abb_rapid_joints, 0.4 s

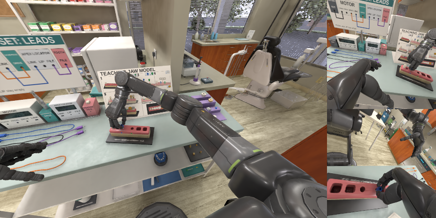R joints 81 3 -67 49 104 -97 -84, 499 38 85, 0 0 -100, -66 75 0, 9, tips 15 35 124, 24 58 125, 6 58 125, -10 43 57, -21 42 51. L joints 85 104 -82 141 79 -35 74, 356 267 172, 18 -68 -71, -97 -26 0, 96, tips 15 12 123, 21 -106 124, 4 -106 125, -13 -107 122, -28 -104 102. Torso joints 294. Base. Head -21 39. Camera 91 -27 512, 70 -27 -66, -35 -94 2
T_ROB_R: MoveAbsJ [81.3,2.7,-66.6,49.1,104.2,-97.1,-83.7], vmax, fine, tool0;
T_ROB_R: g_MoveTo 8.6;
T_ROB_R: Set_thumb [14.9,34.9,124.0];
T_ROB_R: Set_index [24.0,58.5,125.0];
T_ROB_R: Set_middle [6.3,58.4,125.1];
T_ROB_R: Set_ring [-10.1,42.8,56.7];
T_ROB_R: Set_little [-21.4,41.6,51.4];
T_ROB_L: MoveAbsJ [84.8,104.1,-81.8,140.6,79.4,-34.5,74.1], vmax, fine, tool0;
T_ROB_L: g_MoveTo 96.0;
T_ROB_L: Set_thumb [15.0,12.0,123.1];
T_ROB_L: Set_index [21.1,-105.7,124.2];
T_ROB_L: Set_middle [4.0,-106.2,125.3];
T_ROB_L: Set_ring [-12.6,-106.9,121.6];
T_ROB_L: Set_little [-28.2,-104.4,102.2];
Set_torso [293.7];
Set_base [0.0,0.0,0.0];
Set_head [-20.6,39.4];

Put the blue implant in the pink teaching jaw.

T_ROB_R: MoveAbsJ [80.8,5.5,-67.2,54.1,104.2,-93.0,-77.3], vmax, fine, tool0;
T_ROB_R: g_MoveTo 0.0;
T_ROB_R: Set_thumb [14.9,39.9,123.0];
T_ROB_R: Set_index [23.0,54.5,124.0];
T_ROB_R: Set_middle [6.2,54.5,123.0];
T_ROB_R: Set_ring [-10.6,42.4,56.9];
T_ROB_R: Set_little [-21.4,41.6,52.3];
T_ROB_L: MoveAbsJ [84.9,104.0,-81.7,140.6,79.4,-34.6,74.2], vmax, fine, tool0;
Set_base [-0.1,0.0,0.0];
